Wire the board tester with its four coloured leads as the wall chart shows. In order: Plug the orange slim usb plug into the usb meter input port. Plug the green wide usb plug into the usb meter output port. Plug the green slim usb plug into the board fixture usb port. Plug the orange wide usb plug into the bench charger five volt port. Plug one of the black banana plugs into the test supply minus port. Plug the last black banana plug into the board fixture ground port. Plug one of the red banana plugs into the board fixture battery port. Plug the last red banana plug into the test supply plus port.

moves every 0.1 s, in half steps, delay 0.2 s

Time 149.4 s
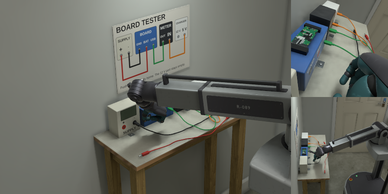C528 R506745665479595525592510539005t517531604i518565605m506536587r491531579l482532570e515692627

R595494547501540496500
R594496547501538496500
R594500549501538498500
R592504548501538498500
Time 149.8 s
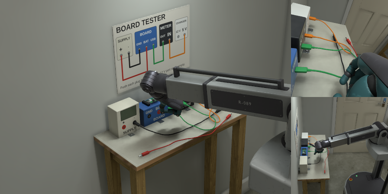C528 R526743675489595530599508512005t517531604i518565605m506536587r491531579l482532570e525691640

R594508547499540496500
R594510547499540496500
R594514547501538496500
R591516546501538496500
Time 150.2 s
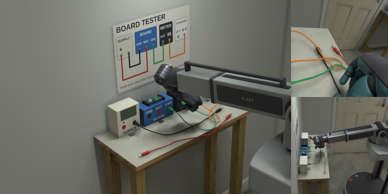C528 R546744685499595531598507484005t517531604i518565605m506536587r491531579l482532570e537692654

R589516546501536496500
R587518545501536496500
R577520539501532498500
R563522533499526498500
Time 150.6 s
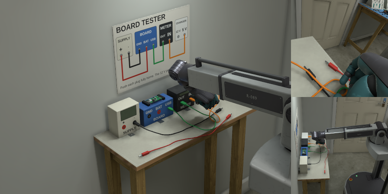C528 R566747694509595531591505458005t517531604i518565605m506536587r491531579l482532570e550696669

R539530523499516498500
R521540515499508498500
R505540509
R496534507500502500500
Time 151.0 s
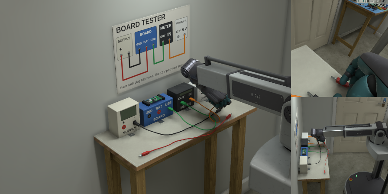C528 R577753700515595529583504444005t517531604i518565605m506536587r491531579l482532570e557702677

R490522511
R488510516
R486502518
R486500518
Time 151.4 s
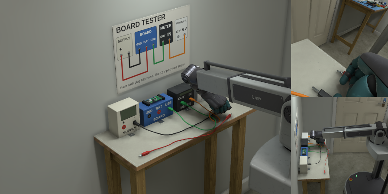C528 R577759702516595529582504443005t517531604i518565605m506536587r491531579l482532570e556706680

R490500511
hold
hold
hold
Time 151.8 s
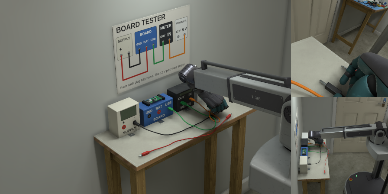C528 R574759705516595528582503443005t517531604i518565605m506536587r491531579l482532570e554706682

R501506504
R503514505
R503516503
R501516502
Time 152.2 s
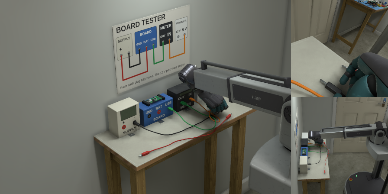C528 R575760705516595529582504443005t517531604i518565605m506536587r491531579l482532570e554707683

R501514502
R501512502
hold
hold
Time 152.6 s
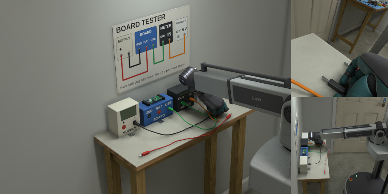C528 R575763705516594529582504443005t518530604i518565604m506536587r491531579l482532570e554709683

Rt500502500i500499501
Rt500505500i500496500
hold
Ri500496500
Ri500496500
Rt499503500i500496500
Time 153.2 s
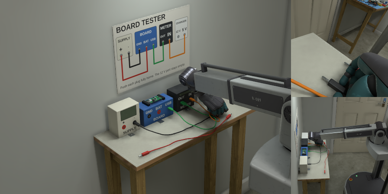C528 R575763705516595529582504443000t518533604i519561604m506536587r491531579l482532570e554709683

Ri500496499
Rt500502499m500500499l501500500
Rt500506497i501494497m500499496r501499496l501499497
Rt500510495i502491494m500498496l501499496
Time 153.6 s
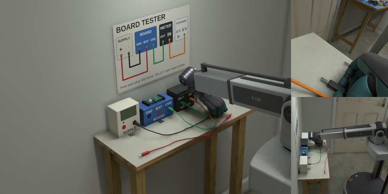C528 R575763705516594529582504443000t518535604i519558604m506536587r491531579l482532570e554709683

Rt500510495i502490494m500498496r500499496l502499496
Rm500498496r500499496l502500496
Rm500498496r500499496l501500496
Rt500510495m500499496r500499496l501499496
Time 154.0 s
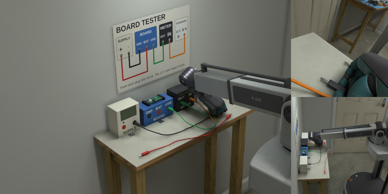C528 R575763705516595529582504443000t518536604i519557603m506534583r492530575l483531566e554710683

Rm500499496r500499496l500499496
Rm500499496r500499496l500500496
Rm500499496r500499496l500500497
Ri502490494m500499496r500499496l500500498
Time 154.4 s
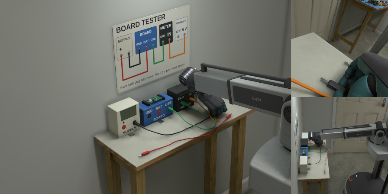C528 R575763705516595529582504443000t518537604i519557603m507533578r492529571l484530561e554710683

Rm500499496r500500496l500500498
hold
Rm500500497r500500497
hold
